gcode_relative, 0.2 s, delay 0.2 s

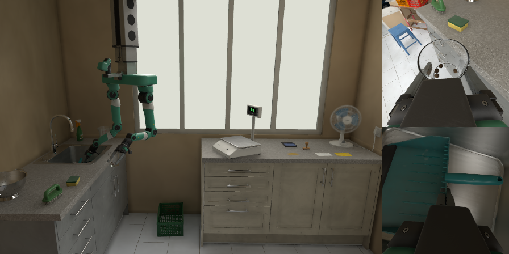R 224 -406 786, 38 -39 -84, -72 -70 0, 2. L 383 200 993, 80 0 -60, 0 -100 0, 74. Base. Camera 1672 1751 1729, -81 -54 -24, -55 83 0

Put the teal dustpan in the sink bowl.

T1 G91 G1 X-0.2 Y0.1 Z-5.6 A0.0 B0.0 C0.0 S0.0
T2 G91 G1 X0.0 Y0.0 Z0.0 A0.0 B0.0 C0.0 S63.9
